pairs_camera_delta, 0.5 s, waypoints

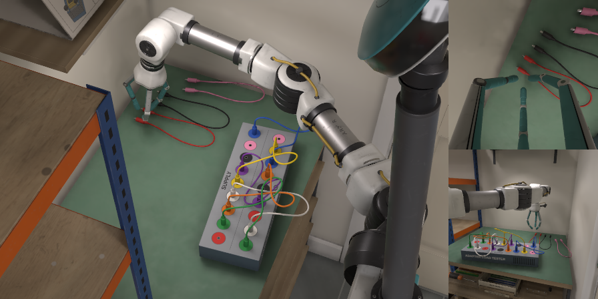R -219 -108 1873, -19 53 83, 88 46 -9, 26, tips 0 -20 200, 17 9 199, -16 10 200. Base. Camera 1486, -1 -61 -79

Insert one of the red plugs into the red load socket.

position x=-8 y=+5 z=+26 rotation rx=+0.9 ry=-0.3 rz=+0.2 index index_x=+0 index_y=+1 index_z=+0 middle middle_x=+0 middle_y=+0 middle_z=+0 | base forward=+0 left=+0 turn_left=+0.0
